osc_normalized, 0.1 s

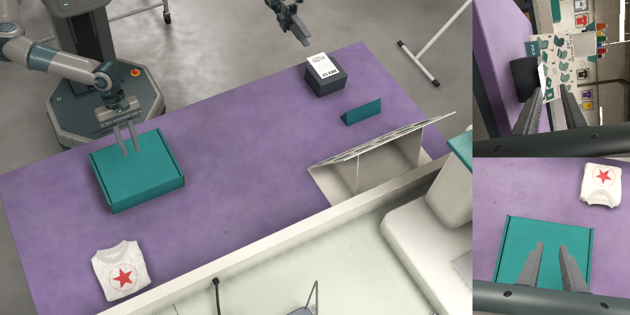R 852 -82 181, 42 0 -91, 0 -100 0, 30. L 605 718 100, 100 -1 0, 0 0 100, 33. Base. Camera 1878 -271 1669, -48 27 -84, 45 89 2

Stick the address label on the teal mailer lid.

[0.000, 0.000, 0.000, 0.000, 0.000, 0.000, 0.54, 0.028, 0.000, -0.024, 0.000, 0.000, 0.000, 0.53, 0.000, 0.000, 0.000]
